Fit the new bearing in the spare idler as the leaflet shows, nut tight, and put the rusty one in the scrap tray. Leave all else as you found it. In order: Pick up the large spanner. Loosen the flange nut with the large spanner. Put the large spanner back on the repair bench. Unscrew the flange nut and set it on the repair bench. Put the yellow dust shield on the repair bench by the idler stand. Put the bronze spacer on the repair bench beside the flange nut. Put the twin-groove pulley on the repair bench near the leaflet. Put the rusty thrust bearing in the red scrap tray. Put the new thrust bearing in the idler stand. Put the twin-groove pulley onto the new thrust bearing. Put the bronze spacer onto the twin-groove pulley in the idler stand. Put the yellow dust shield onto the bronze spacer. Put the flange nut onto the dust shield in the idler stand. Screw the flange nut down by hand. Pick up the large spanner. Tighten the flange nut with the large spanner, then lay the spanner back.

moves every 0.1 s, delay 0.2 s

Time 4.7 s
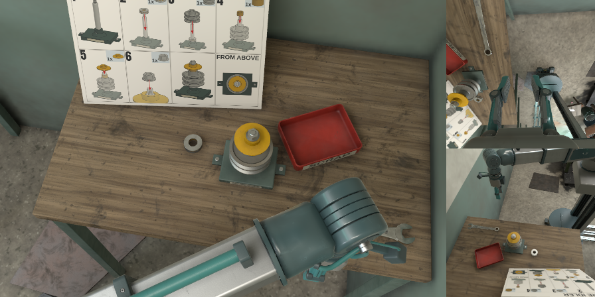C565 R539698295499600500483500401042e515643284

R536545539
R535546537
R535547535
R532547532
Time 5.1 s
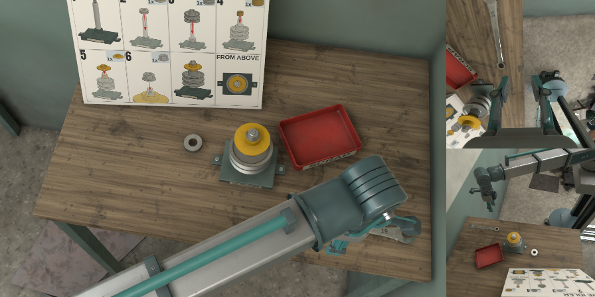C565 R552712308500600500483500401042e528655297

R527544528
R522538522
R516528515
R511520509
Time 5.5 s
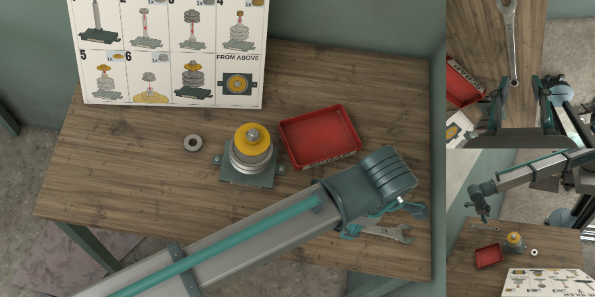C565 R562728319499600500483500401042e539669307

R506513505
R504508503
R502505502
hold
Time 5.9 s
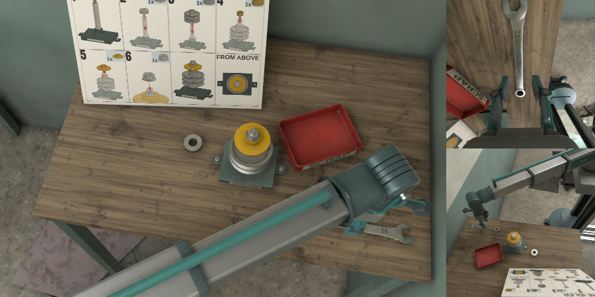C565 R566735322500600500483500401042e544676311

hold
hold
R506505499
R513512498
R518521498
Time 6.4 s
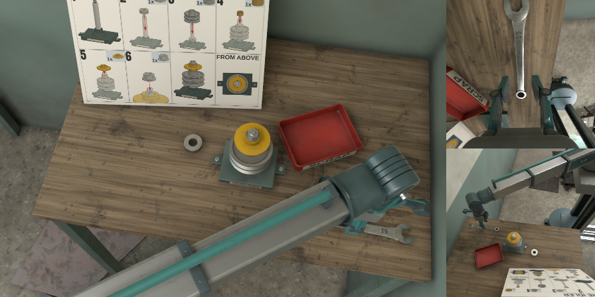C565 R567736322500600500483500401042e544677311

R518527498
R512526499
R506520499
R501514500
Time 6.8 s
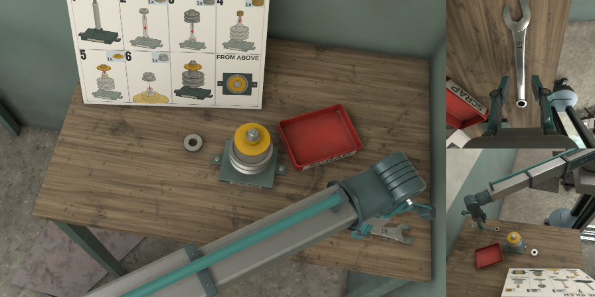C565 R571742322500600500483500401042e549682311

R500509500
hold
hold
hold
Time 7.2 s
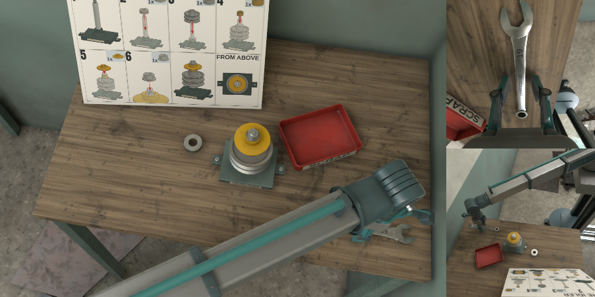C565 R573747322500600500483500401042e551688311

R500500500500500499467
hold
hold
hold
hold
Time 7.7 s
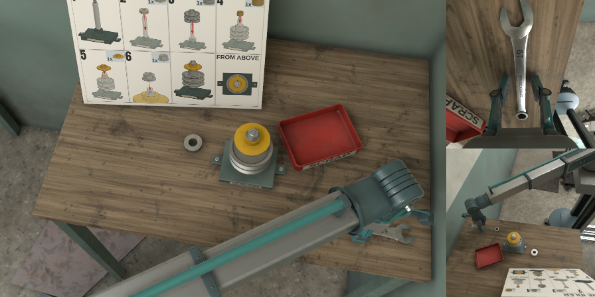C565 R573748322500600500483500401040e550688311

hold
hold
hold
hold
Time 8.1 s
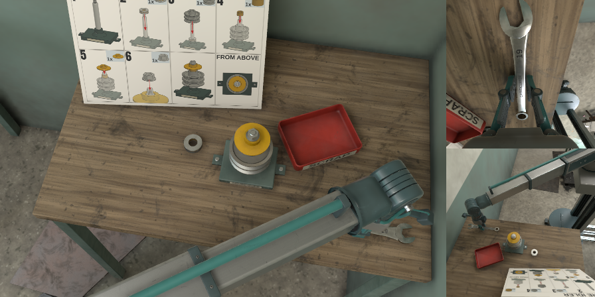C565 R573748322501600500483500402019e550688311

hold
R500493500
R498484499
R488470496500499500500
R475460492500498500500
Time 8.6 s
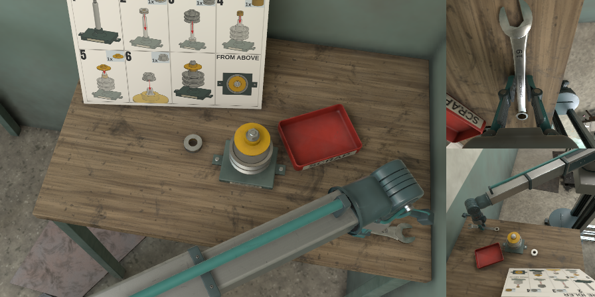C565 R573747322501600500483500401019e550688311

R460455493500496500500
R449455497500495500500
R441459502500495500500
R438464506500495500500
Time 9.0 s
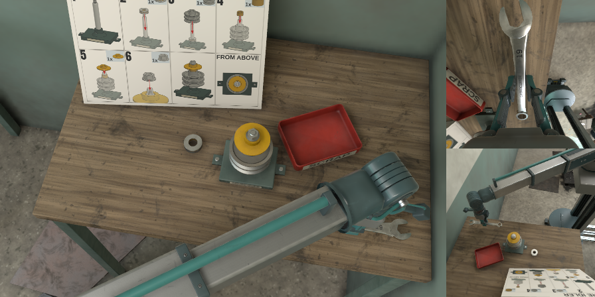C565 R564734320501600500486500401019e543677309

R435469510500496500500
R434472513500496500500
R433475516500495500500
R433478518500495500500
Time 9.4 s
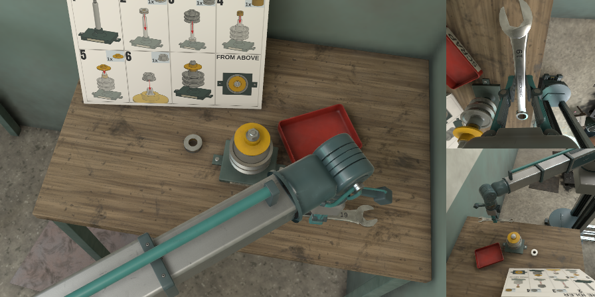C565 R543722322501600500491500400018e523666309

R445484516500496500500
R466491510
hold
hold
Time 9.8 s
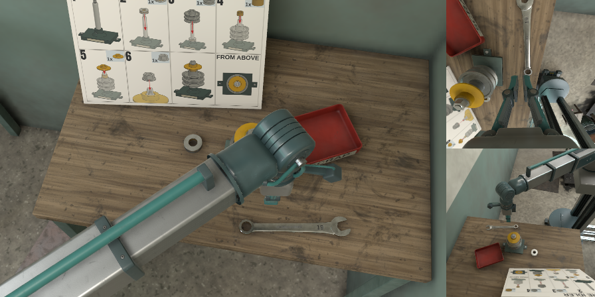C565 R522715328502600500496500400009e502659313

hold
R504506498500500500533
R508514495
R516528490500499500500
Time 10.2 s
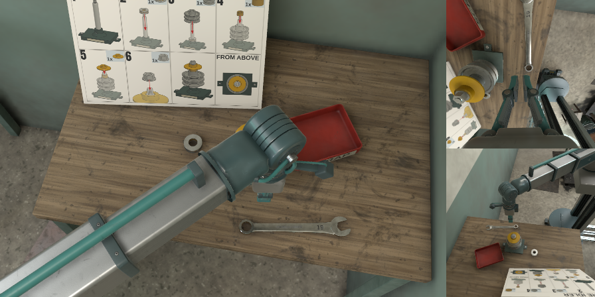C565 R520714329502600500497500400009e499659314

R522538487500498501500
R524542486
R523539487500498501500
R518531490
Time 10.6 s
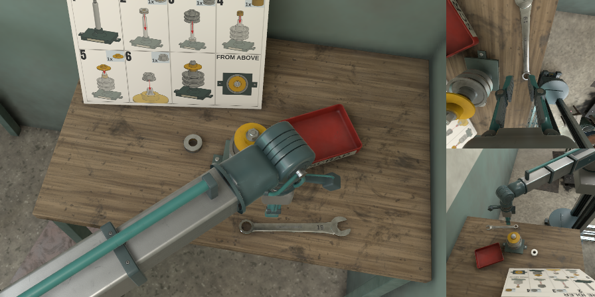C565 R526724325501600500498500400035e503665312

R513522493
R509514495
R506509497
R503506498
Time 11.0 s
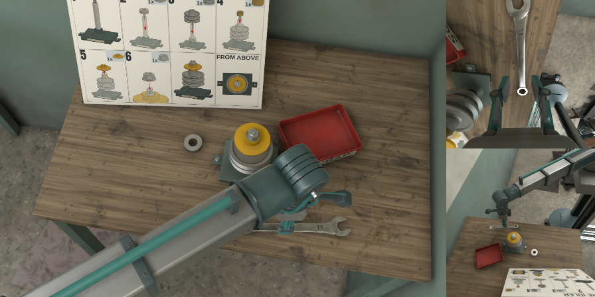C565 R532734322500600500499500400042e510675309

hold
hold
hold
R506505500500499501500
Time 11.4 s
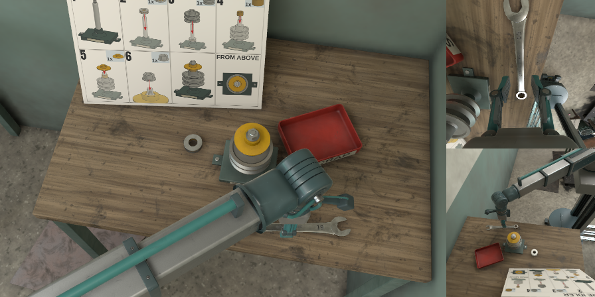C565 R533736321500600500499500400042e511677308

R512511501
R517520501
R517526501
R512525500
R507521500
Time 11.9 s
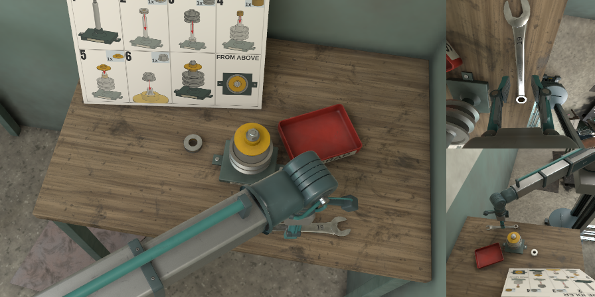C565 R536739321500600500500500400042e515680309

R502513500
R501508500
R500504500
R500503500
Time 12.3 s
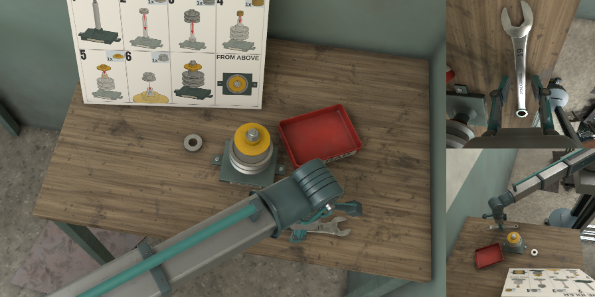C565 R539747322499600500500500400042e518687309

hold
R500501500500500500468
R500500500
hold
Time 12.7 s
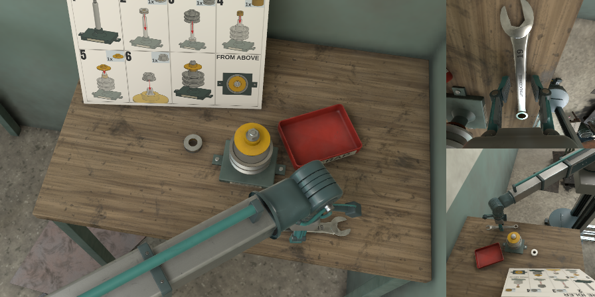C565 R539748321500600500500500400042e518688309

hold
hold
hold
hold
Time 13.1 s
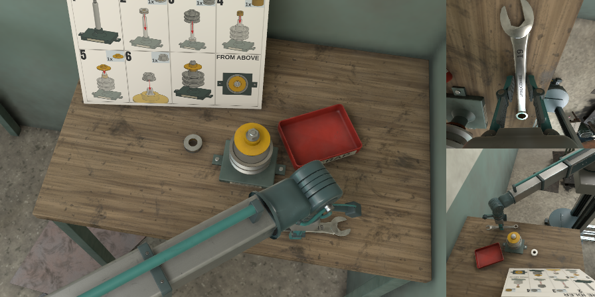C565 R539748321500600500500500400020e518688309

hold
hold
hold
R500493500
R499483500
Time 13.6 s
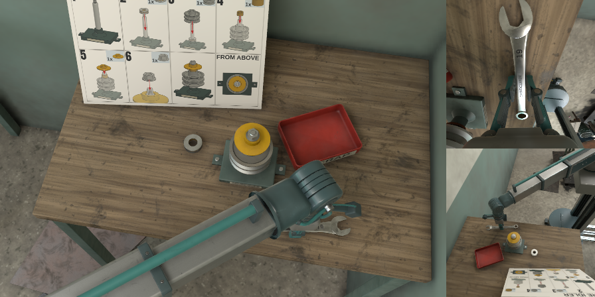C565 R539748321500600500500500400019e518688309

R494466502
R486452504500499500500
R474446509500498499500
R462447512
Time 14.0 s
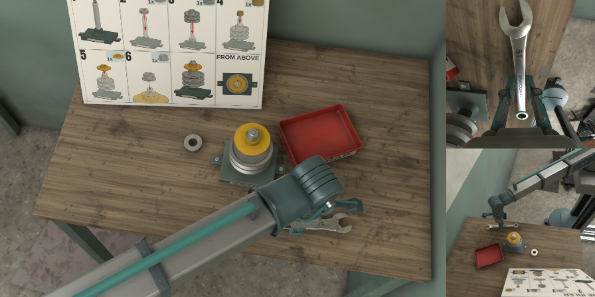C565 R538741322499600500500500400019e517684309

R452453516500498499500
R446459518500498500500
R443465520500498500500
R440470522500498500500
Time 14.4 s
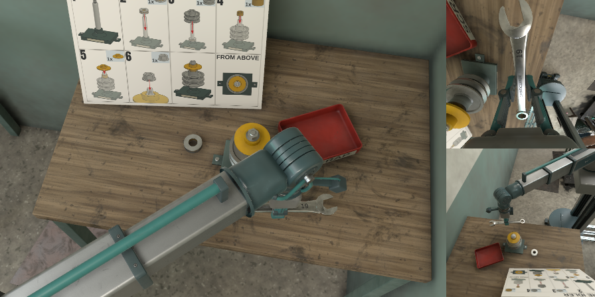C565 R525724326501600500503500400019e506668312

R439474523500498500500
R438477524500498500500
R438480526500498500500
R438483528500498500500
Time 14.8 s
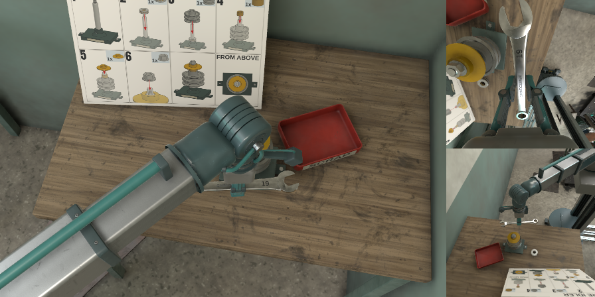C565 R505714334501600500505500400019e488659317

R443488530
R453491530501498500500
R472497528
R491502524500499500500
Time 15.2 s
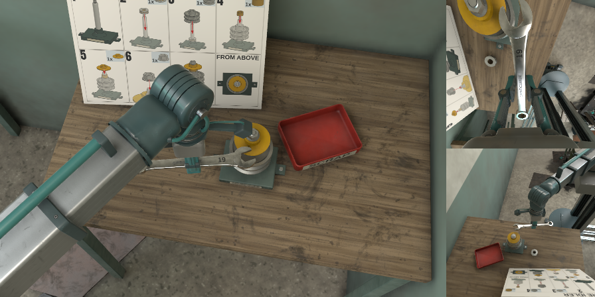C565 R485708344502600500507500400019e469654325

R505505517
R510505511
R509503505
R507501503
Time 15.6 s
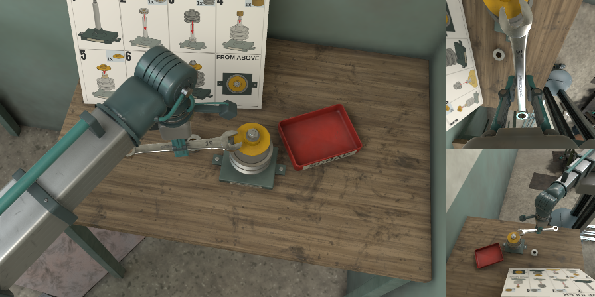C565 R482709351502600500508500400019e464654332

hold
hold
hold
hold
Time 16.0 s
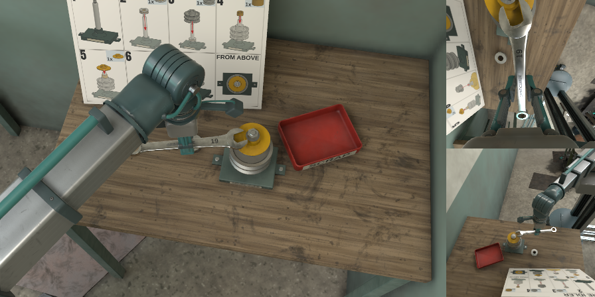C565 R484710352502600500508500400019e467655334

R501500499501499500500
R502500499501498500500
R504500499
R504500500
R504500501
R504500501
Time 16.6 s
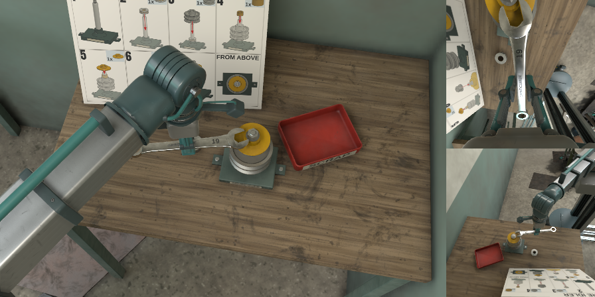C565 R485710352502600501510501400019e467655333

R504499501
R504499501
R505499502
R506499502500500499500
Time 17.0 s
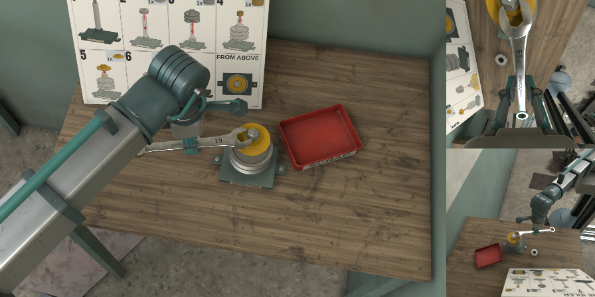C565 R486710352502600501510501400019e468655333

R507500503
R507500503
R507500503
R507499503
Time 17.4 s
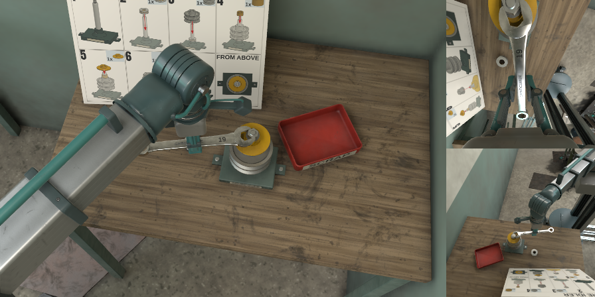C565 R488710353502600501510501401019e470655334

R505499502
hold
hold
hold
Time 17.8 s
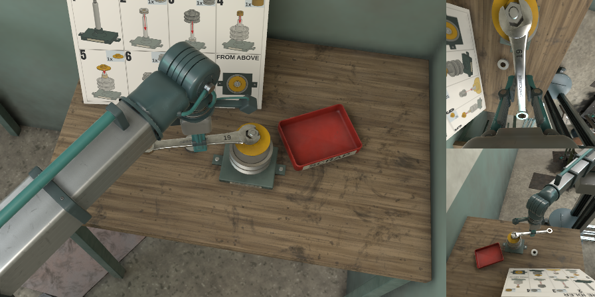C565 R490710354502600501510500400019e472655335

R501500497500497500500
R501500494500493500500
R502500491500489500500
R503499487499486500500
R504499485499483500500
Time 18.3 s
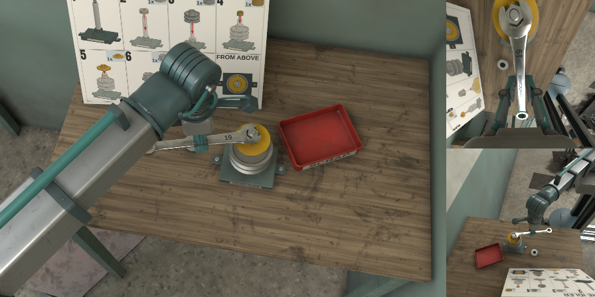C565 R491710354502600501512501401019e472655335

R505499484499482500500
R506499484499482500500
R506499485499482500500
R507499485499483500500
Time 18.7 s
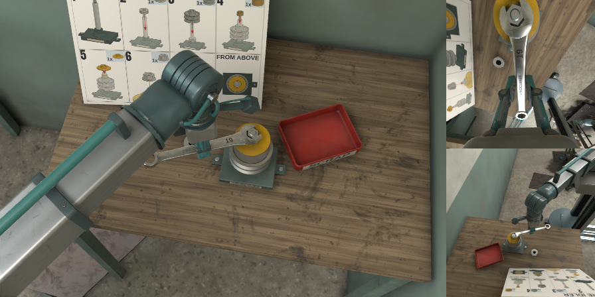C565 R491710350502600502527501404019e473655331

R507499486499483500500
R508500486499483500500
R509500487499484500500
R509500488499484500500
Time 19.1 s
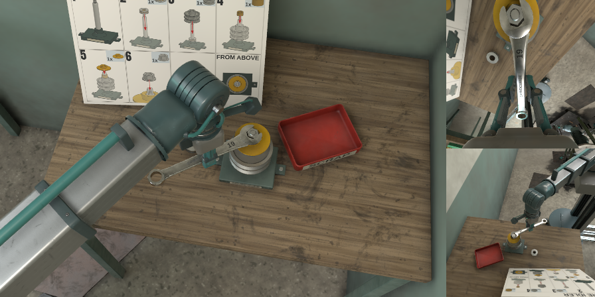C565 R493710345502600502546501411019e475655327

R508500489499486500500
R507500491500488500500
R505500494500491500500
R504499496500494500500
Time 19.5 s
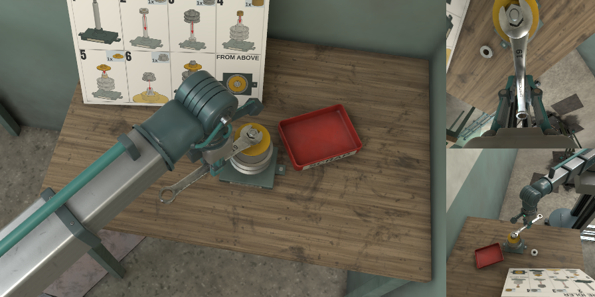C565 R496710341501600502562500421019e477655323

R502499497499496500500
hold
hold
hold
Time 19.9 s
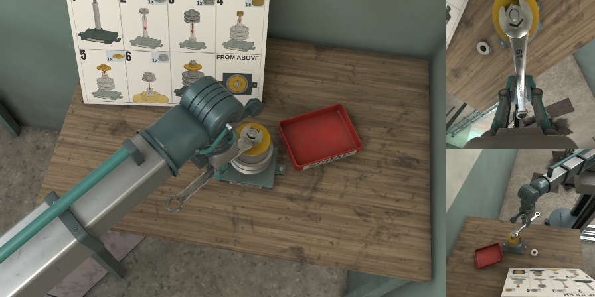C565 R498710339501600502568501427019e479655322

R498500497
R496500494500501500500
R493500491
R492499490
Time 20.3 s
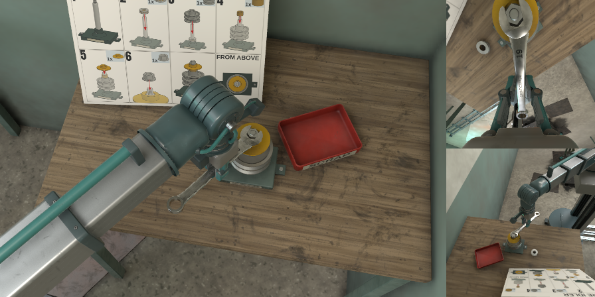C565 R498710339501600501569500428019e479655322

R492497489500501500500
R493496488500501500500
R501498487500503500500
R513502485500507500500
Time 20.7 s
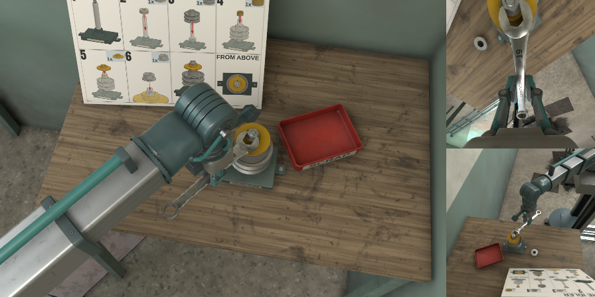C565 R496710336501600501568500427019e476655318

R531509485500512500500
R547515486500516500500
R557520489500518500500
R561522490500519500500
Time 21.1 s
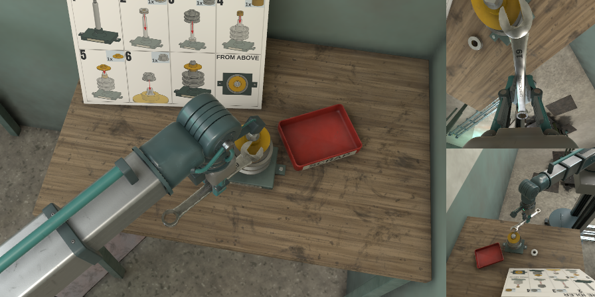C565 R499710331501600501563500422019e479655314

R561523491500520500500
R561522492499520500500
R561523493499520500500
R562524494500520500500
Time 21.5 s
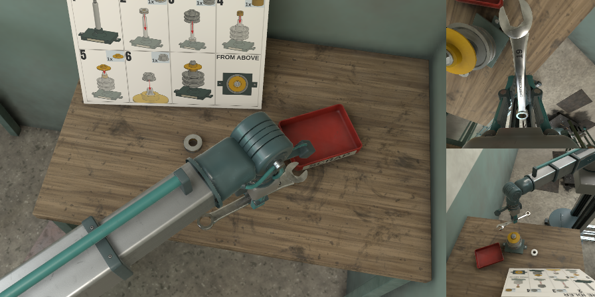C565 R518717327501600501545501410019e497661312

R562524494500520500500
R561525494500520500500
R561525495500520500500
R560526495500520500500
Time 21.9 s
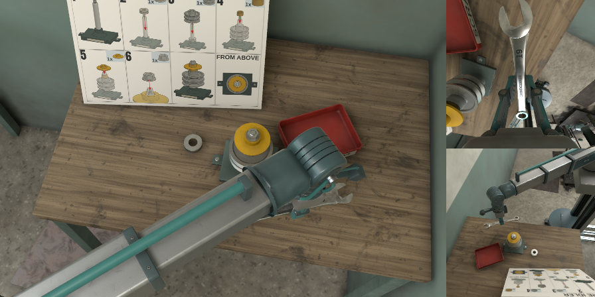C565 R539726325500600500522500402019e517668312

R558528495500519500500
R554528495500518500500
R545527497500516500500
R533525498500513500500
